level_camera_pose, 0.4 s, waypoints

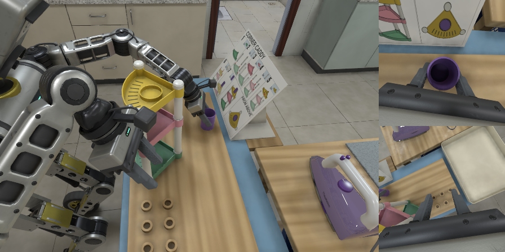R -53 389 255, 50 87 -5, -9 0 -100, 44. L 104 669 690, 53 85 -4, -7 -1 -100, 54. Camera 726, 3 72 69, 100 -4 0
R487597314550587495491500400044 L526667423553585496493499400054

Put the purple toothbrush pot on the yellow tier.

L525655422553585496493499400044
